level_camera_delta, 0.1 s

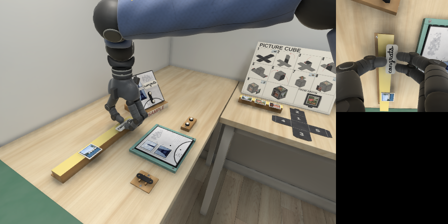R -124 377 513, 1 100 -2, 88 -1 -47, 19, tips 0 -23 158, 15 18 160, -15 18 160. Base. Camera 415, 4 52 85, 100 -7 0

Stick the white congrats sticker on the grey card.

R516486497505500505485t500504498i500496498m500496498 B500500500
